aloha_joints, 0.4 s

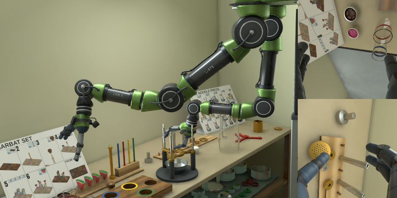R joints -8 -2 96 2 -82 4, 578 -151 110, 78 8 -61, 62 0 79, 63, tips 0 -41 145, 12 40 147, -12 40 146. L joints 20 45 58 -27 -101 -46, 728 506 275, 47 14 -87, -80 49 -35, 126, tips 0 75 145, 12 -74 147, -12 -74 147. Torso joints 752. Base. Camera -222 1636 744, 45 -87 -20, -89 -45 -5
[0.351, 0.790, 1.006, -0.477, -1.769, -0.809, 1.00, 0.000, 0.075, 0.145, 0.012, -0.074, 0.147, -0.012, -0.074, 0.147, -0.139, -0.040, 1.678, 0.035, -1.423, 0.077, 0.50, 0.000, -0.041, 0.145, 0.012, 0.040, 0.147, -0.012, 0.040, 0.146, 0.752, 0.000, 0.000, 0.000]

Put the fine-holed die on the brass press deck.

[0.351, 0.790, 1.005, -0.477, -1.768, -0.809, 1.00, 0.000, 0.075, 0.145, 0.012, -0.074, 0.147, -0.012, -0.074, 0.147, -0.190, -0.053, 1.678, 0.153, -1.296, 0.740, 0.50, 0.000, -0.041, 0.145, 0.012, 0.040, 0.147, -0.012, 0.040, 0.147, 0.752, 0.000, 0.000, 0.000]
